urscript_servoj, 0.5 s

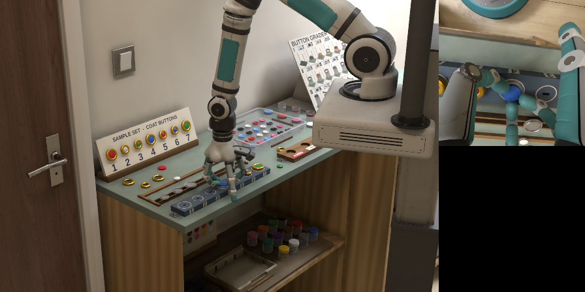R joints 3 49 120 -1 10 -20, 465 -23 24, 0 0 -100, 95 31 0, 23, tips 0 -20 132, 95 -31 143, 10 16 132, -11 16 132, -94 -30 143. Torso joints 850. Base. Camera -89 1738 955, 28 -87 -40, -95 -30 -1
servoj([0.0575, 0.8626, 2.1012, -0.0149, 0.1743, -0.3567])
rq_move(218)
set_thumb([0.000, -0.020, 0.132])
set_index([0.095, -0.031, 0.143])
set_middle([0.010, 0.016, 0.132])
set_ring([-0.011, 0.016, 0.132])
set_little([-0.094, -0.030, 0.143])
set_torso([0.850])
set_base([0.000, 0.000, 0.0000])

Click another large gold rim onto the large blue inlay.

servoj([0.0586, 0.8667, 1.9914, -0.0143, 0.2840, -0.1241])
rq_move(191)
set_thumb([0.000, -0.029, 0.132])
set_index([0.111, -0.036, 0.130])
set_middle([0.017, 0.023, 0.132])
set_ring([-0.017, 0.023, 0.132])
set_little([-0.110, -0.035, 0.131])
